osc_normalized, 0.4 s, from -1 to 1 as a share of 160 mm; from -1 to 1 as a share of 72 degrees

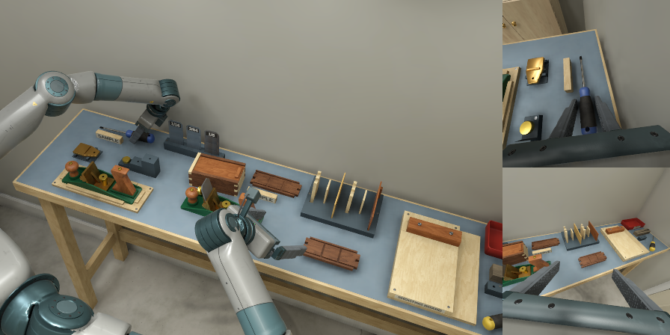R 565 -415 236, 73 -15 -67, -21 -98 0, 128. L 754 284 17, -14 50 -86, 96 28 0, 43. Base. Camera -80 -747 1200, 58 38 -72, 59 -81 4

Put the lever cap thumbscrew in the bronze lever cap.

[0.000, 0.000, 0.000, 0.000, 0.000, 0.000, -1.00, 0.020, -0.062, 0.101, 0.000, 0.000, 0.000, 0.31, 0.000, 0.000, 0.000]
